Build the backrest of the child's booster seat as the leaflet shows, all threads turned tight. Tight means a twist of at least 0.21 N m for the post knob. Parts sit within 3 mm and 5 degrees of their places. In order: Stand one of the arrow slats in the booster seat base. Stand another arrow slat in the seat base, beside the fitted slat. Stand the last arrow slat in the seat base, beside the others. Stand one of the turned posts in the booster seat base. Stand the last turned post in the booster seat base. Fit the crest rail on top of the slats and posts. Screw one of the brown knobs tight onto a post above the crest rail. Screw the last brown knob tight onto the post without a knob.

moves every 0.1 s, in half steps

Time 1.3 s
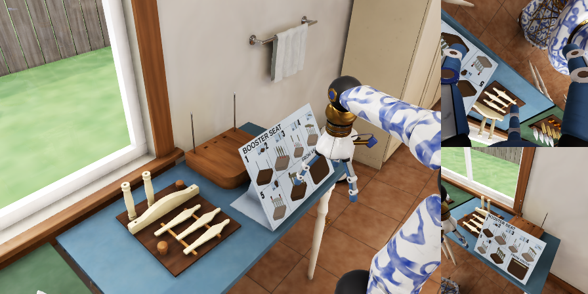C534 R571650432500600501452500412142t500418647i571541647m429541647e597591355

hold
R500496500
R500488500e500488500
R500476500e500474500
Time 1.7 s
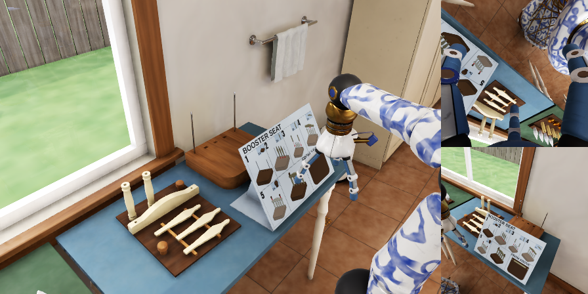C534 R571648431500600501452501412142t500418647i571541647m429541647e597590355

R500466500e500462500
R500456500e500458500
R500448500e500458500
R500450500e499460502
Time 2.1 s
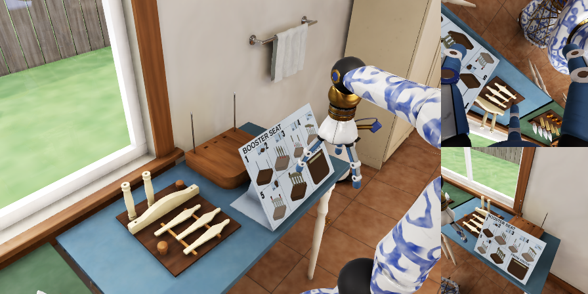C534 R571638431500600501452501412142t500418647i571541647m429541647e597581355

R500456500e499460502
R500460500e500460500
R500462500e500460500
R500462500e500460500
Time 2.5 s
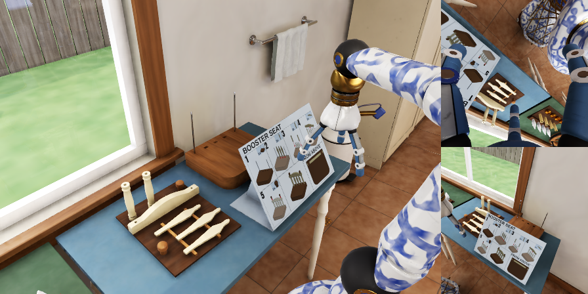C534 R571629431500600501452501412142t500418647i571541647m429541647e597572355

R500460500e500460500
R500458500e500460500
R500460500e500460500
R499462502e500460500
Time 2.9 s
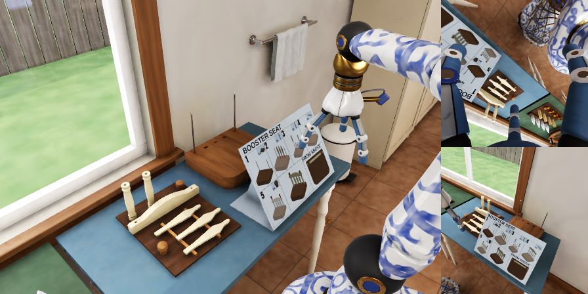C534 R571620431500600501452501412142t500418647i571541647m429541647e597563355

R500462500e500460500
R500462500e500460500
R500460500e500460500
R500460500e500460500
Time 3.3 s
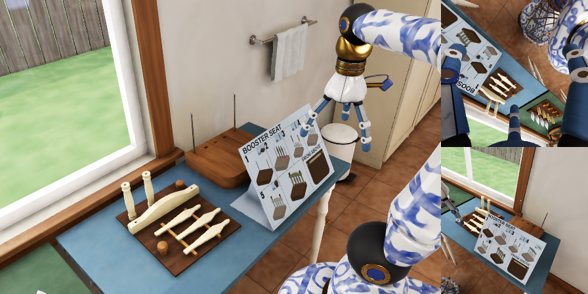C534 R571611432500600501452501412142t500418647i571541647m429541647e597554355

R500464500e500460500
R500472500e500460500
R500482500e500472500
hold
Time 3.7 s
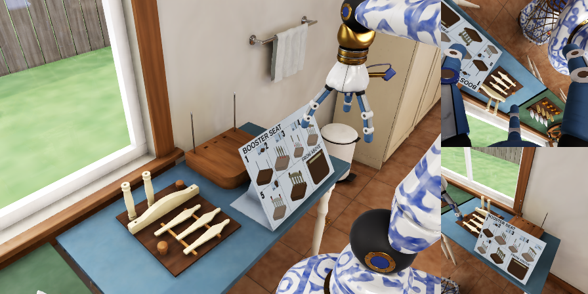C534 R571606432500600501452500412142t500418647i571541647m429541647e597546355

hold
hold
hold
hold
B502497499
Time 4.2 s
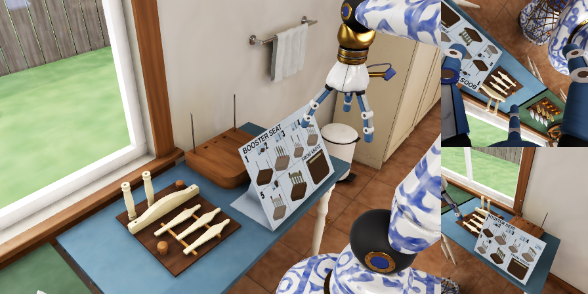C534 R571606432500600501452501412142t500418647i571541647m429541647e597546355

B506490495
B512481490
B518472486
B523464483
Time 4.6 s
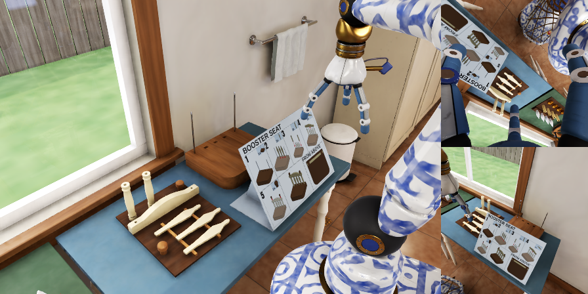C534 R573606443500600501449501414142t500418647i571541647m429541647e596546363

B526457480
B529452476
B532448474
B534445473
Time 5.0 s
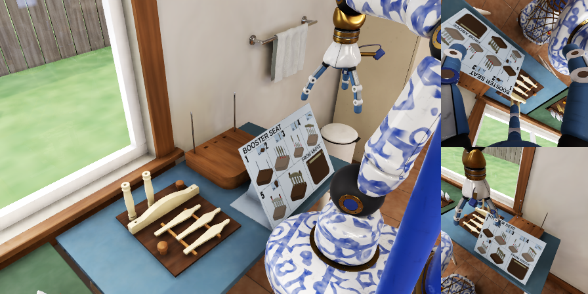C534 R578606470500600501443501418142t500418647i571541647m429541647e596546387

B534443473
B534444473
B533447474
B530451476
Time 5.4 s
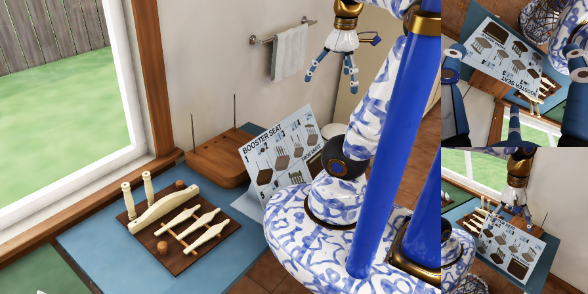C534 R587606498500600501436500423142t500418647i571541647m429541647e598546415

B527455478
B524461481
B519469485
B514478489
